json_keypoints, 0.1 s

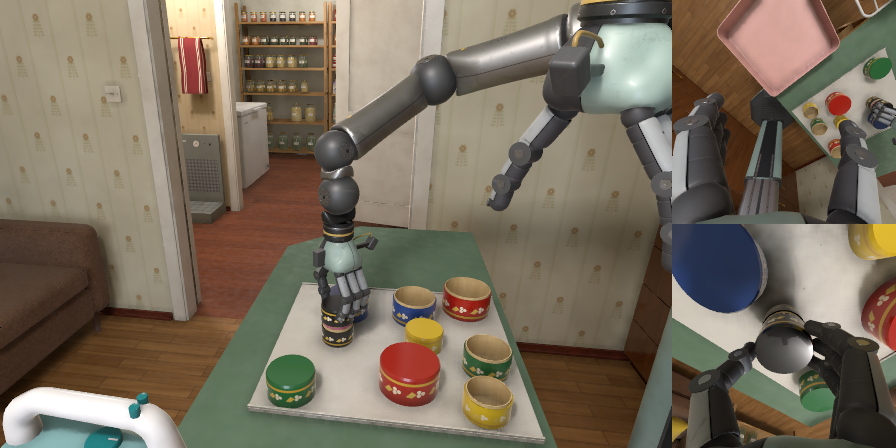R 437 -548 92, 1 1 -100, -1 100 1, 60, tips 0 -39 144, 23 31 146, 0 38 146, -23 32 146. L 554 -85 441, 0 0 -100, 0 -100 0, 126, tips 0 76 145, 23 -74 147, 0 -74 147, -23 -74 147. Base. Camera 932 54 564, -59 -73 -36, -78 63 0
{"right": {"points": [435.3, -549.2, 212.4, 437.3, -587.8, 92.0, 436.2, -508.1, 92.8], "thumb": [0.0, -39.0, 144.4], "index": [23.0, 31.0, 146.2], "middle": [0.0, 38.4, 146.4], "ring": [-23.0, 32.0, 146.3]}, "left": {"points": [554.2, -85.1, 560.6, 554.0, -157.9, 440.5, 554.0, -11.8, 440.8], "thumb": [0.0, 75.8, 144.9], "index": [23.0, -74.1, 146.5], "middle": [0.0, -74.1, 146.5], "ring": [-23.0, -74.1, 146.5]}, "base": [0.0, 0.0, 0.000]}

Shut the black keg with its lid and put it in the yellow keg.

{"right": {"points": [435.4, -549.5, 202.8, 437.5, -580.8, 82.6, 436.6, -516.0, 83.2], "thumb": [0.0, -13.0, 138.4], "index": [23.0, 19.5, 143.9], "middle": [0.0, 20.7, 143.4], "ring": [-23.0, 18.5, 143.3]}, "left": {"points": [554.1, -84.9, 560.7, 554.0, -157.8, 440.7, 554.0, -11.7, 440.8]}, "base": [0.0, -0.1, 0.000]}
